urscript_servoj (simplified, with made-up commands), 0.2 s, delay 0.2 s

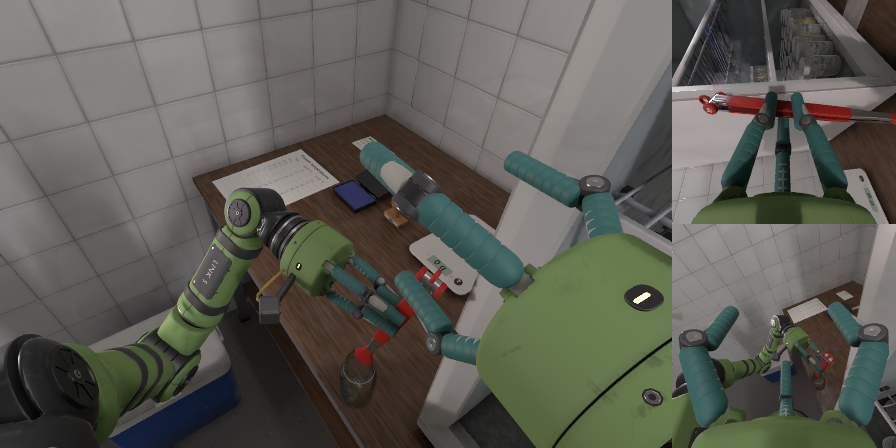R joints 77 14 -31 125 -104 67 9, 356 104 518, 19 98 -12, 96 -15 25, 102. L joints 12 28 20 126 -76 85 -96, 409 158 283, 31 -94 -16, -50 -2 -87, 20. Torso joints 604. Camera 211 -10 665, 41 60 -69, 83 -55 1
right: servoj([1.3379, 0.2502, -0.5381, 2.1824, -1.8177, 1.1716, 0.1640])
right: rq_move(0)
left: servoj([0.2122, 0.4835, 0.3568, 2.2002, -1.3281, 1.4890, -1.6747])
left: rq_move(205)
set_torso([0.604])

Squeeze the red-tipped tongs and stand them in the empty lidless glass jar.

left: servoj([0.1189, 0.4183, 0.4212, 2.1539, -1.2740, 1.4977, -1.8116])
left: rq_move(255)
